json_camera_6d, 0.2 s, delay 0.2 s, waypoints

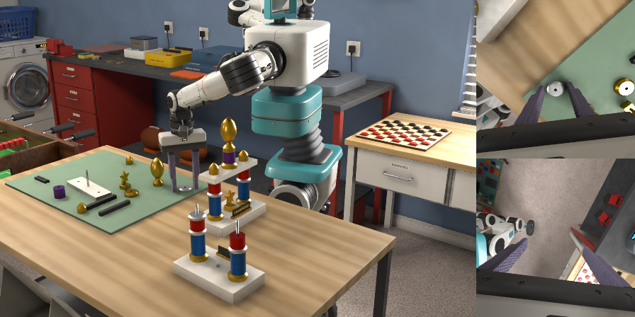R 280 -407 2231, 1 94 35, 40 -33 85, 128. L -156 81 1555, 1 93 36, -95 12 -28, 53. Base. Camera 1506, -1 -94 -35
{"right": {"position": [0.280, -0.407, 2.231], "rotation": [-0.915, -0.131, 0.381, 0.403, -0.329, 0.854], "gripper": 0.128}, "left": {"position": [-0.156, 0.081, 1.555], "rotation": [0.301, 0.335, -0.893, -0.954, 0.119, -0.277], "gripper": 0.053}, "base": [0.000, 0.000, 0.000]}

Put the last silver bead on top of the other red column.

{"right": {"position": [0.280, -0.407, 2.231], "rotation": [-0.915, -0.131, 0.381, 0.403, -0.329, 0.854], "gripper": 0.128}, "left": {"position": [-0.156, 0.081, 1.555], "rotation": [0.300, 0.337, -0.892, -0.954, 0.121, -0.275], "gripper": 0.013}, "base": [0.000, 0.000, 0.000]}
